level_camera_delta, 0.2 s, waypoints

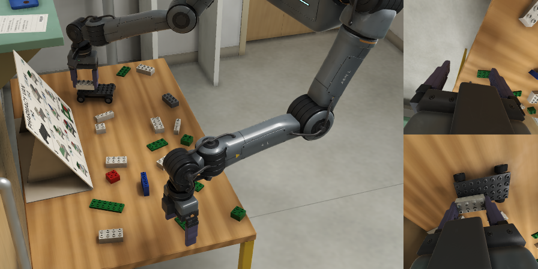R -377 1118 1700, 0 100 0, 100 0 -2, 62. L -22 1100 1012, 0 100 0, -52 0 86, 94. Base. Camera 1183, 2 62 79, 100 -3 0

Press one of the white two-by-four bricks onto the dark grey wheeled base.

R500501500500500500488 L500500500 B500500500
